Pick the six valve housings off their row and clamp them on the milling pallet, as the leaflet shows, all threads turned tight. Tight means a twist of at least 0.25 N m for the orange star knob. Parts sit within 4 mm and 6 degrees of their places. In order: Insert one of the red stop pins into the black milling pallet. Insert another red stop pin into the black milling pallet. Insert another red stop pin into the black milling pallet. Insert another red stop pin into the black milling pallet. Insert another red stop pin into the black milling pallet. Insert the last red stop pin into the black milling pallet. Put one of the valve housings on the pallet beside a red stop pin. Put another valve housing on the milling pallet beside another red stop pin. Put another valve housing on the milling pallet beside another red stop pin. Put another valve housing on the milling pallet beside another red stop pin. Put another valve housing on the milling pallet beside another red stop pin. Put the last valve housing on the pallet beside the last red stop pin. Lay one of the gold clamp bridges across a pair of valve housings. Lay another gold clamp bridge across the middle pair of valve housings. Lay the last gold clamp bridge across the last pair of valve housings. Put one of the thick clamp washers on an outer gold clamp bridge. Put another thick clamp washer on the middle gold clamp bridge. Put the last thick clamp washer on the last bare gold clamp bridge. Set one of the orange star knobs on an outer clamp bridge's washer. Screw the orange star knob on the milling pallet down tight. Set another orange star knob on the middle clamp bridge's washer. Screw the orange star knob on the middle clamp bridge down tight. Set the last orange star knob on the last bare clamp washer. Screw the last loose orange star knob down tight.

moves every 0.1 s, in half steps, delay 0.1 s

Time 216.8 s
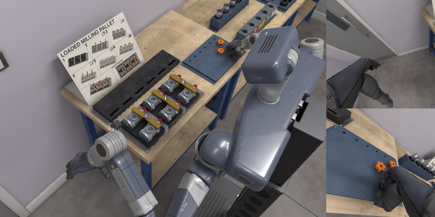C554 R609801564500600500442500582010t517528606i518563608m506543569r490540562l479539556e666715486 L447736354507599487596490476096t515512623i521394624m504394625r487393622l472396602e503718294

R438466441500490500500
R428468430500488500500m500501500r500502500e486442512
R425468426500488500500l500500501e481442514
R423470425500488500500e481460514
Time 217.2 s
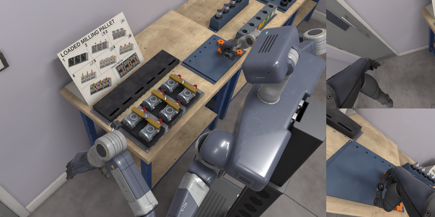C554 R598793553500600501437500578011t517527606i518563608m506544567r490541560l479540554e665703487 L447736354507599487596490476096t515512623i521394624m504394625r487393622l472396602e503718294

R423470425497488501500t500502500i501496498e486482512
R423472425497488501500m500500499r500500499l500500499e493502510
R423474425499488502500t500503499i501495498r500500498e489516515
R421478425500488500500m500500498l500501498e483518525
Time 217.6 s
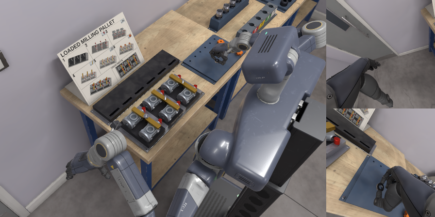C554 R581787537500600500430500572011t518528607i518563608m506544567r490542560l478540555e662699490 L447736354507599487596490476096t515512623i521394624m504394625r487393622l472396602e503718294

R421482425500488500500r500501498e475522533
R421482426500488500500e465526540
R421482425499488502500e455526544
R423480425499488502500
